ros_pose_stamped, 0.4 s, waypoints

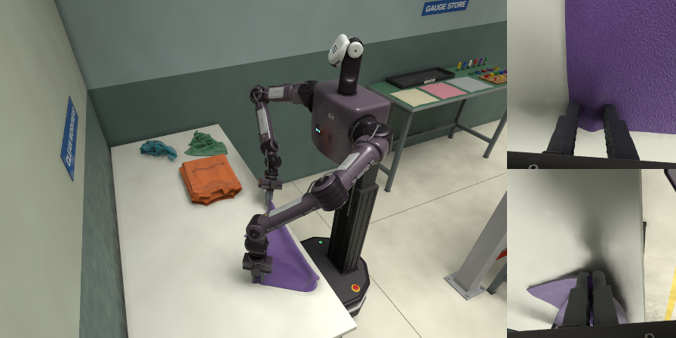R 342 -110 845, 34 47 -82, -94 18 -29, 3. L 551 242 816, 0 0 -100, -82 58 0, 24. Base. Camera 831 936 1921, -30 -74 -60, -92 39 -3
right_pose: {position: {x: 0.3421, y: -0.1097, z: 0.8452}, orientation: {x: -0.639, y: 0.707, z: 0.062, w: 0.297}}
right_gripper: {position: 0.0030}
left_pose: {position: {x: 0.5514, y: 0.2419, z: 0.8157}, orientation: {x: -0.461, y: 0.887, z: -0.001, w: 0.001}}
left_gripper: {position: 0.0239}
base: {forward: 0.0000, left: 0.0000, turn_left: 0.000}

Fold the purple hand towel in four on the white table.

right_pose: {position: {x: 0.3427, y: -0.1095, z: 0.8452}, orientation: {x: -0.639, y: 0.707, z: 0.061, w: 0.297}}
right_gripper: {position: 0.0009}
left_pose: {position: {x: 0.5511, y: 0.2427, z: 0.8128}, orientation: {x: -0.461, y: 0.887, z: -0.001, w: 0.001}}
left_gripper: {position: 0.0102}
